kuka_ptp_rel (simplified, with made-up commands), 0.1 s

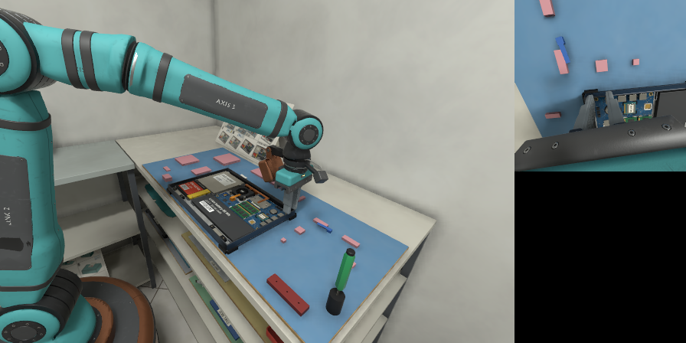R joints 15 7 102 0 71 -123, 694 -169 62, 0 0 -100, -95 -31 0, 21. Camera 328 -593 431, 46 78 -43, 87 -49 5

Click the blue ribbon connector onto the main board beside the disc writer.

PTP_REL {A1 0.96, A2 1.98, A3 -2.58, A4 -0.20, A5 0.53, A6 -1.18}
